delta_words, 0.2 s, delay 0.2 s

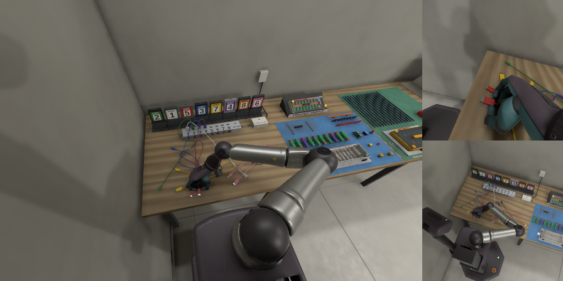R -57 764 295, 2 91 -41, -100 0 -4, 10, tips 18 29 106, 17 65 108, 6 43 75, -10 40 67, -22 39 60. Base. Camera 762, 0 79 61, 100 0 0

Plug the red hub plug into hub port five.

R right 0 tipaway 0 close 8t500505500i501493500m500500500r500500500l500500500 B500500500
